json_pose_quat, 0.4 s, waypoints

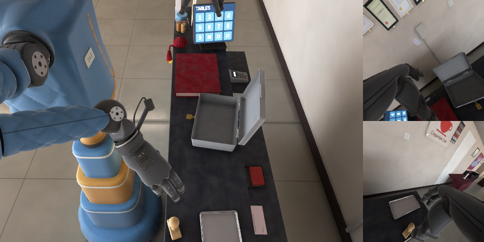R 385 -460 260, 20 11 -97, 62 -79 4, 70, tips 17 4 124, 28 90 125, 6 90 125, -13 40 67. L 478 62 421, 0 0 -100, -100 0 0, 96, tips 17 13 122, 29 -106 124, 6 -107 125, -18 -107 121. Camera 421 -792 881, 0 64 -76, 100 1 0
{"right": {"position": [0.385, -0.460, 0.260], "rotation": [0.019, -0.938, -0.327, -0.114], "gripper": 0.070, "thumb": [0.017, 0.004, 0.124], "index": [0.028, 0.090, 0.125], "middle": [0.006, 0.090, 0.125], "ring": [-0.013, 0.040, 0.067]}, "left": {"position": [0.478, 0.062, 0.421], "rotation": [0.001, 0.707, -0.707, -0.001], "gripper": 0.096, "thumb": [0.017, 0.013, 0.122], "index": [0.029, -0.106, 0.124], "middle": [0.006, -0.107, 0.125], "ring": [-0.018, -0.107, 0.121]}}

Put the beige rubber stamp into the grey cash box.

{"right": {"position": [0.383, -0.501, 0.141], "rotation": [0.024, -0.974, -0.167, -0.149], "thumb": [0.017, 0.003, 0.124], "index": [0.027, 0.090, 0.125], "middle": [0.006, 0.091, 0.125]}, "left": {"position": [0.479, 0.062, 0.421]}}
